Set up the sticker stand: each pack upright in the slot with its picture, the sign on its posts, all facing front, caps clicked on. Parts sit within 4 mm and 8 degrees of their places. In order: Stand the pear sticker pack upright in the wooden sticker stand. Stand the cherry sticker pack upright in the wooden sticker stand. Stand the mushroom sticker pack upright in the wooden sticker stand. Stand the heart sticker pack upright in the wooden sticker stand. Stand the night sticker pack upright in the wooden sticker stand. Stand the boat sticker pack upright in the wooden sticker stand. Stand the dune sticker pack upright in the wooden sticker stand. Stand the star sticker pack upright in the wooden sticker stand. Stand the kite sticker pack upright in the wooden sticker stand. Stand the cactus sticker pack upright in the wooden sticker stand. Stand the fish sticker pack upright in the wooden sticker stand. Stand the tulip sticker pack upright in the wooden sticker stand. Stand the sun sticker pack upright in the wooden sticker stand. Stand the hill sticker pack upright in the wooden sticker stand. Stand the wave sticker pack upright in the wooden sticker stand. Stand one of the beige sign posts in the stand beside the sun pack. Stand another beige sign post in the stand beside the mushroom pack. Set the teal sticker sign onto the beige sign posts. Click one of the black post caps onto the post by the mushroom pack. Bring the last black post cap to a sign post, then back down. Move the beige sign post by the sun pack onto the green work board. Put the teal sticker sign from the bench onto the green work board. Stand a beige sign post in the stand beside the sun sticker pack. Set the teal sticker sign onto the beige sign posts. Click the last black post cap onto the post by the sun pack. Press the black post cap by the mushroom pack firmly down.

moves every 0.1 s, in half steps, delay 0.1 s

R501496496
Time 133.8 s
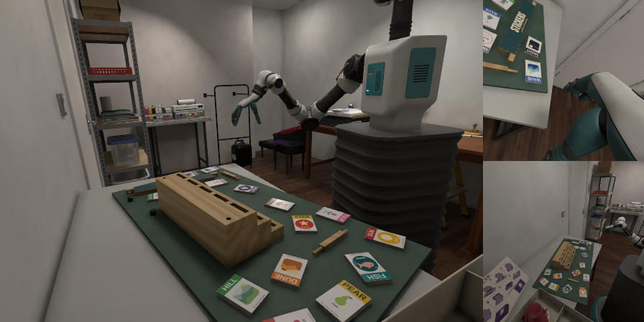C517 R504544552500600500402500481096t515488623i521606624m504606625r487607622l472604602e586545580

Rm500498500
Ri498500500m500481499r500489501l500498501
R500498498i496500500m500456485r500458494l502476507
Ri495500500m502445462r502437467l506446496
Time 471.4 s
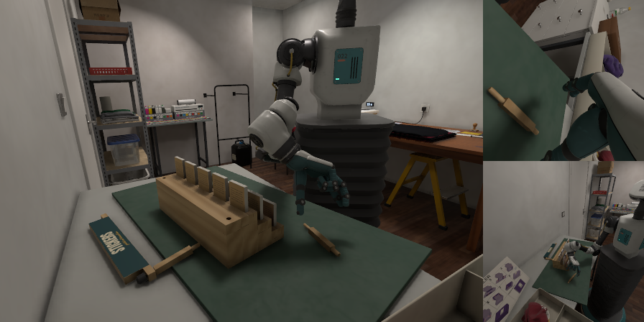C517 R543571386516585449595501532096t515491624i524603625m506603626r490540566l478539560e528557471

R458462504492522508500t500513500i500487500m500489499
R441444505487530511500i500496500m500495500
R424420507480542515500i500496500m500495500
R414408507475548516500
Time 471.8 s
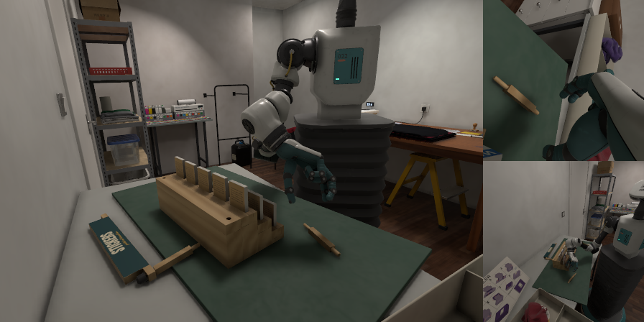C517 R531561387499581441599510512072t515504624i524591625m506592625r490540566l478539560e517555477

R404410496475554516500
R393430481478556515500
R385462464483560510500
R379492450487562503500
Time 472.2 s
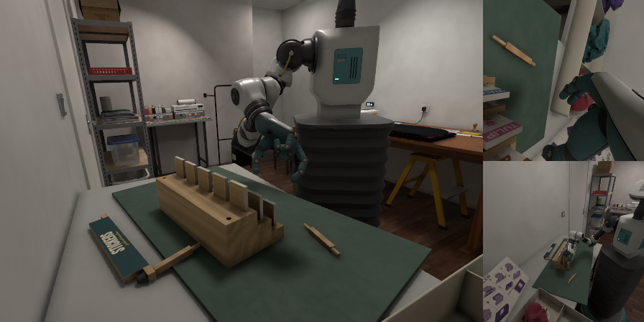C517 R510547384469570436595518474070t515504624i524589625m506589625r490540566l478539560e499548485

R383520443492564492500
R389536441494566482500
R404546446495566470500
R419550454496564460500
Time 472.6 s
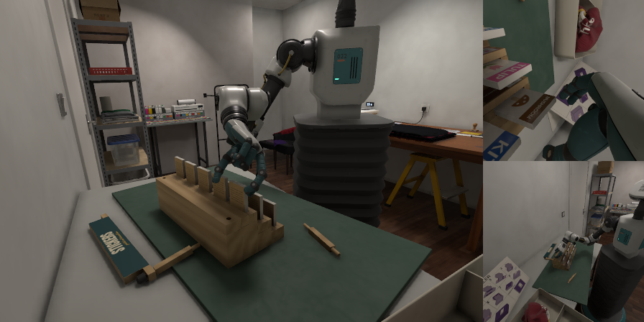C517 R487553373453573451577506436070t515504624i524589625m506589625r490540566l478539560e499548482

R428546465497564456500
R432542476499562454500
R425536487504564453500
R416532499507564456500
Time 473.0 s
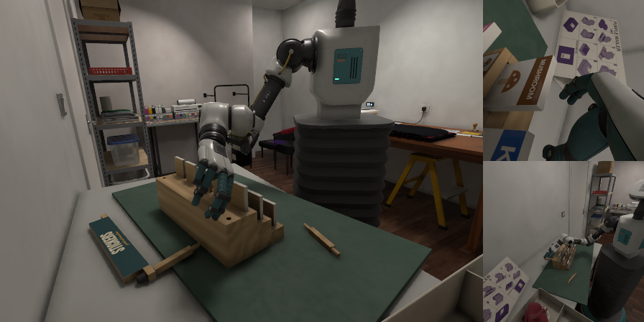C517 R471563369462588472538487408070t515504624i524589625m506589625r490540566l478539560e498546478

R402526512510566459500
R393524522511566464500
R382522534511568466500
R380522539510566470500
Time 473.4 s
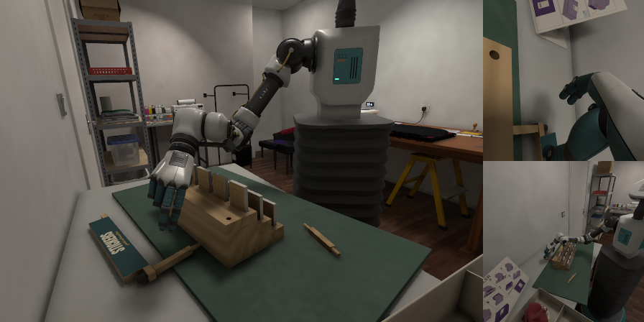C517 R453568373476596490497489401070t515504624i524589625m506589625r490540566l478539560e491540474

R381522544508566469500
R383524544505566466500
R390526544499566463500
R400528542495564464500
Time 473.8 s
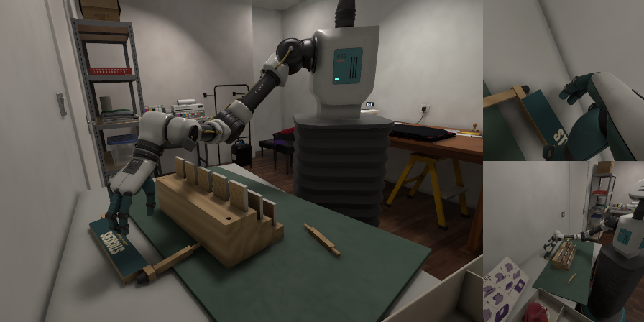C517 R431573381497600500454499411070t515504624i524589625m506589625r490540566l478539560e485533471

R420530537492556467500
R439532530490546473500
R464532520492530482500
R481530512494518490500
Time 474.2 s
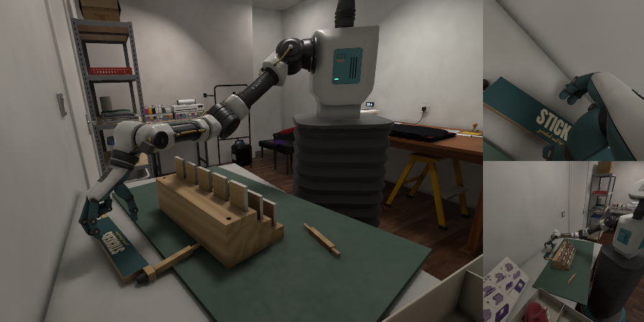C517 R418580387516598493429506430070t515504624i524589625m506589625r490540566l478539560e482528467

R494524507497508497500
R499514504
hold
hold
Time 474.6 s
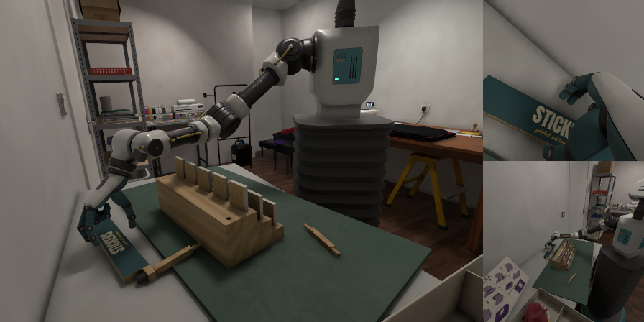C517 R417584387517598491427507432070t515504624i524589625m506589625r490540566l478539560e483529466

R504496501
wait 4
R505494503
hold
hold
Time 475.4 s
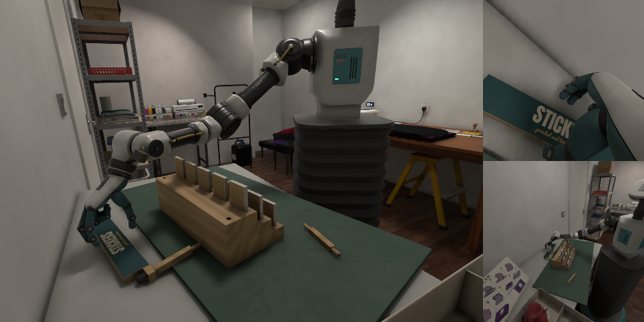C517 R417584387517598491427507432070t515504624i524589625m506589625r490540566l478539560e483529467

hold
R504504501
R504514501500500498500
R503526503
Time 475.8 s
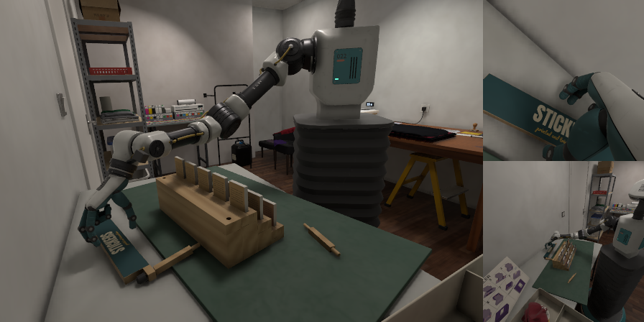C517 R417586387518598491427507432070t515504624i524589625m506589625r490540566l478539560e483529466

R501530502
R501530502
R502522500
R503514503502500500500
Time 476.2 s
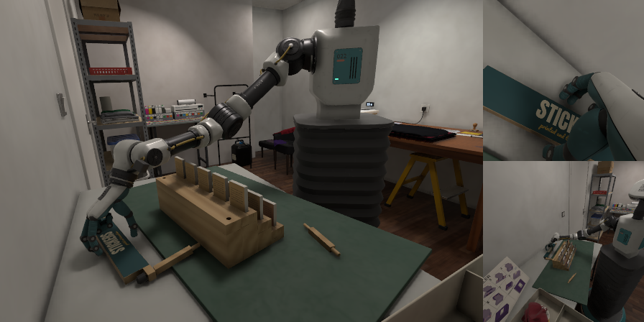C517 R417592387518598491427508432070t515504624i524589625m506589625r490540566l478539560e485529462

R503506503
R503500503
hold
hold
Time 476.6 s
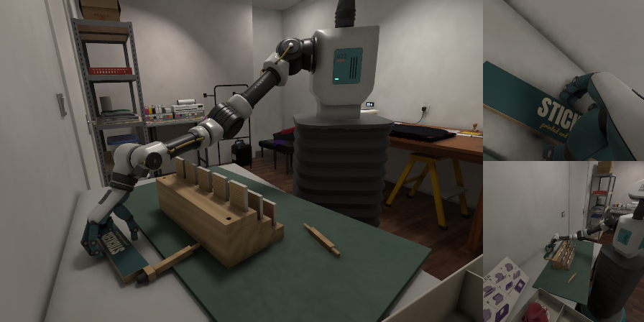C517 R417593387518598492427508433070t515504624i524589625m506589625r490540566l478539560e485529461

hold
hold
R505498503
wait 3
Rt500513500i500488500m500488500
hold
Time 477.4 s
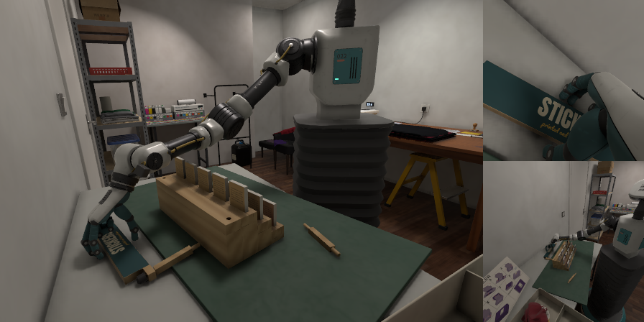C517 R417593387518598492427508433070t515505624i524589625m506589625r490540566l478539560e485529461

Ri500489500m500488500
Rt500510499i500496499m500497499r500500499l501501499
Rt502526495i499489498m499491497r500500497l501501498
Rt503541488i498482497m499484495l501500497
